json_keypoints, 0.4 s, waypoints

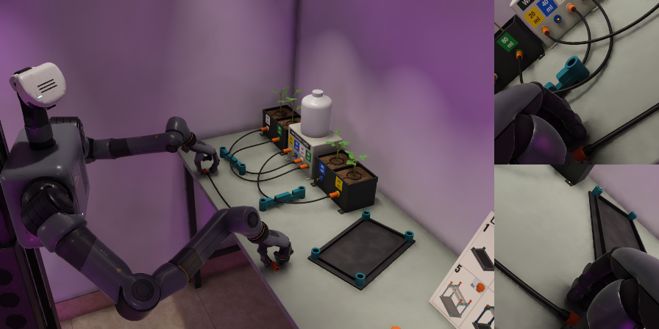R 656 -134 21, 0 -1 -100, 97 25 -1, 26, tips 17 25 124, 25 68 124, 6 68 124, -13 40 66. L 517 424 22, -1 1 -100, -97 -24 1, 26, tips 17 -26 123, 25 -68 125, 6 -68 125, -13 -40 67. Base. Camera 380 -1293 1060, 15 85 -51, 98 -18 -1
{"right": {"points": [656.8, -132.5, 141.1, 633.8, -139.7, 21.3, 678.7, -128.2, 21.0], "thumb": [16.7, 25.4, 123.7], "index": [25.5, 68.1, 124.4], "middle": [5.6, 68.2, 124.2], "ring": [-13.1, 39.9, 66.4]}, "left": {"points": [518.3, 423.0, 142.2, 495.1, 418.4, 22.3, 539.7, 429.4, 22.1], "thumb": [16.6, -25.6, 123.5], "index": [25.4, -68.2, 124.5], "middle": [5.6, -68.0, 124.8], "ring": [-13.1, -40.0, 66.5]}, "base": [0.0, 0.0, 0.000]}

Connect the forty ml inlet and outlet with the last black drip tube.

{"right": {"points": [656.4, -132.2, 134.0, 634.5, -139.3, 14.1, 678.2, -128.6, 13.9], "thumb": [16.6, 27.0, 123.7], "index": [25.5, 67.1, 124.3], "middle": [5.6, 68.2, 124.3], "ring": [-13.4, 40.5, 65.8]}, "left": {"points": [517.1, 422.3, 135.0, 495.2, 417.9, 15.1, 538.5, 428.6, 15.0], "thumb": [16.5, -26.8, 123.5], "index": [25.5, -67.2, 124.5], "middle": [5.6, -66.4, 124.7], "ring": [-13.3, -40.7, 66.4]}, "base": [0.1, 0.0, 0.001]}
